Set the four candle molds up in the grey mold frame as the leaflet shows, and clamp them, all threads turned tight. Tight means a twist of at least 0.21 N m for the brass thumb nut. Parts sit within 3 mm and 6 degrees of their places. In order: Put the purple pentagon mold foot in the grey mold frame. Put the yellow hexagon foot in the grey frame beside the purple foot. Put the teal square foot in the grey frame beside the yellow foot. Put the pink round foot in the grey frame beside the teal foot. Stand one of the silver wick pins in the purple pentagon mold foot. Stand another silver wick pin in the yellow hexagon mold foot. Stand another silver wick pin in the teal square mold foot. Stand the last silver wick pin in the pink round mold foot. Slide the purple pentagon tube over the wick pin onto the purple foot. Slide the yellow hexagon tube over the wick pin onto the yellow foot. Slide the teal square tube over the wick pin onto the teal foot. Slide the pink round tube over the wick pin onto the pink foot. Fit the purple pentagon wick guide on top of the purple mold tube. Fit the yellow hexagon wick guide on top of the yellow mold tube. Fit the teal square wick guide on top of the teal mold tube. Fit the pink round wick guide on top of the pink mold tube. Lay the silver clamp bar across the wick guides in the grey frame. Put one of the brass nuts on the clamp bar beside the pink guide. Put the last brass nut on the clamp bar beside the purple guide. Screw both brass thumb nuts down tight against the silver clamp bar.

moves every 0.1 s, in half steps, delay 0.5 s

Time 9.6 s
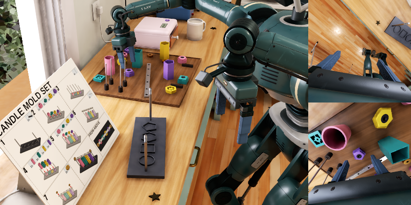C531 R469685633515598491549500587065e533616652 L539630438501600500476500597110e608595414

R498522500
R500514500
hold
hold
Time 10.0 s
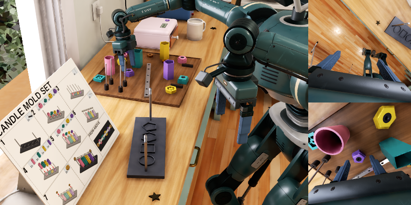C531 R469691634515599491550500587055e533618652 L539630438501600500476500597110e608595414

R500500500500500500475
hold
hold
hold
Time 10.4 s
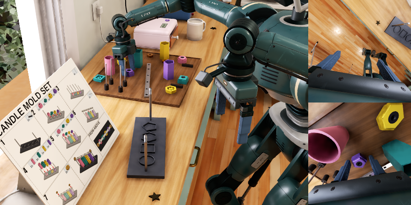C531 R469694634515598491550500587055e532619652 L539630438501600500476500597110e608595414

hold
hold
hold
hold
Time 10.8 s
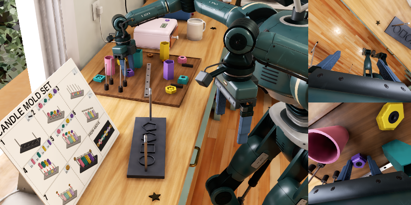C531 R469694634515598491550500587041e532619652 L539630438501600500476500597110e608595414

R500472500
R500440500
R500408500
R503390496
R506388481
R509404463500496498500
R513432447500472498500
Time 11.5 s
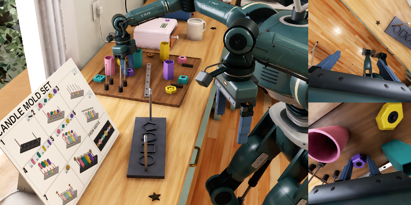C531 R469688634515599491550500587041e533618652 L539630438501600500476500597110e608595414

R515460434500448500500e487474481
R521476414500438500500
R525478395500434500500
R527478383500432498500
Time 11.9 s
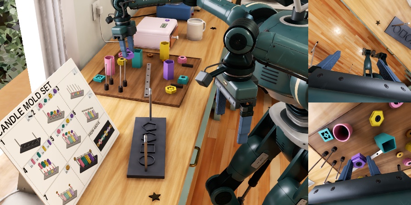C531 R470668631514599491549501587041e535611653 L539630438501600500476500597110e608595414

R528480379500432498500
R528480379500432500500e466470444
R528480381500430500500e466468436
R528478381500432500500e465474430
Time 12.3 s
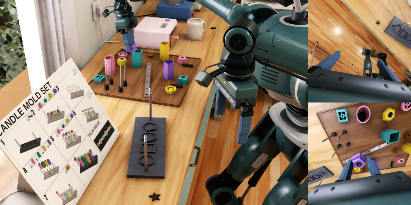C531 R474658611517599499507500600041e531606648 L539630438501600500476500597110e608595414

R526478379498432500500e467476422
R526478381498432500500
R526478381500430500500
R526480381500432498500
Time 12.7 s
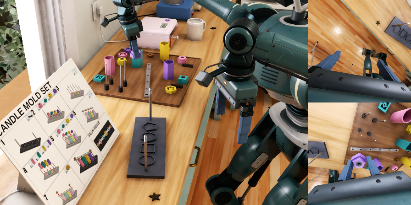C531 R480654589516598507462499593041e524600635 L539630438501600500476500597110e608595414

R523482382500432498500
R520490400500434500500
R516504420498440500500
R512534441498462500500e493510454
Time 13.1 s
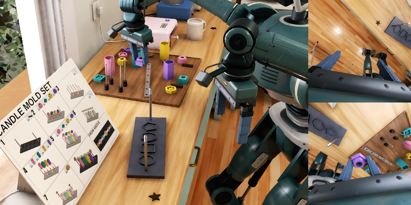C531 R486649562510598514421499561041e517596617 L539630438501600500476500597110e608595414

R508560459e493516466
R504576478e489528485
R502584492
R500588500
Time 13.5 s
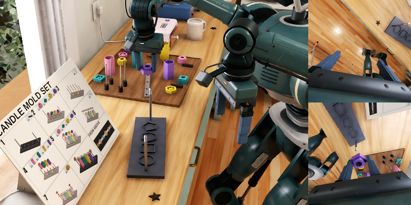C531 R491646539503598519401500515041e514595598 L539630438501600500476500597110e608595414

R500588500
R500588500
R500584500
R498570500
